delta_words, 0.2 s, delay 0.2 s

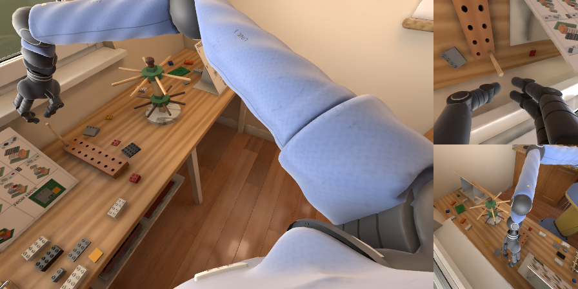R -670 478 555, -55 83 -6, -50 -39 -77, 18, tips 0 -21 177, 15 20 179, -15 19 178. Base. Camera 686, 0 76 65, 100 0 0

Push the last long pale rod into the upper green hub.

R right 1 down 30t500500500i500500500m500500500 B500500500
